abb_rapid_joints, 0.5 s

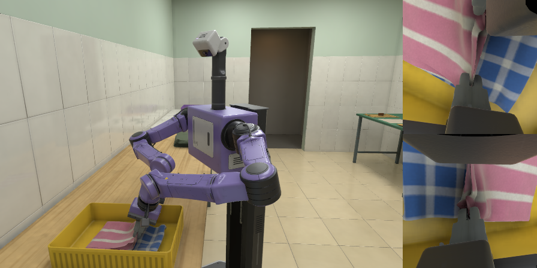R joints 71 4 89 99 -93 -115 57, 422 91 77, 38 -3 -93, 90 -24 37, 3. L joints 76 65 88 120 -86 -69 -43, 468 182 77, 23 -28 -93, -83 44 -34, 4. Torso joints 738. Base. Camera 614 977 616, -43 -87 -24, -90 44 -1
T_ROB_R: MoveAbsJ [71.1,4.5,88.6,99.3,-93.0,-114.6,56.5], vmax, fine, tool0;
T_ROB_R: g_MoveTo 2.8;
T_ROB_L: MoveAbsJ [75.8,65.5,87.7,120.4,-86.4,-68.7,-43.3], vmax, fine, tool0;
T_ROB_L: g_MoveTo 3.9;
Set_torso [737.7];
Set_base [0.0,0.0,0.0];

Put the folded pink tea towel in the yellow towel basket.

T_ROB_R: MoveAbsJ [69.0,2.8,86.9,97.4,-94.1,-112.0,57.3], vmax, fine, tool0;
T_ROB_R: g_MoveTo 0.0;
T_ROB_L: MoveAbsJ [72.5,66.8,87.4,121.0,-88.0,-68.4,-43.9], vmax, fine, tool0;
T_ROB_L: g_MoveTo 0.9;
